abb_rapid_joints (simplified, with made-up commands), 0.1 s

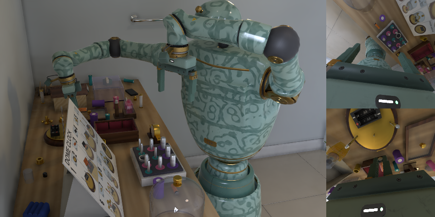R joints 103 85 -90 93 -123 117 7, 424 -519 873, -13 10 -99, -62 -79 0, 13. L joints 144 16 -95 100 164 -109 117, 412 19 1092, 0 0 -100, 0 -100 0, 110. Torso joints 209. Base. Camera 1188 649 1493, -68 -60 -42, -66 75 1
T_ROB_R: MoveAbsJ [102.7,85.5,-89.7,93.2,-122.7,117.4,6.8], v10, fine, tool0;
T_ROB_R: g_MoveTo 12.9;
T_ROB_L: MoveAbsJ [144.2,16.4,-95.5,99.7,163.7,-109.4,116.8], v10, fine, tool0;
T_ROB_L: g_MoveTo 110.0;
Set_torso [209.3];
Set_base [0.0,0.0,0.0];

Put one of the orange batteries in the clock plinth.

T_ROB_R: MoveAbsJ [103.1,84.8,-89.5,92.4,-123.7,118.2,2.8], v40, fine, tool0;
T_ROB_R: g_MoveTo 0.0;
Set_base [0.1,0.1,0.0];
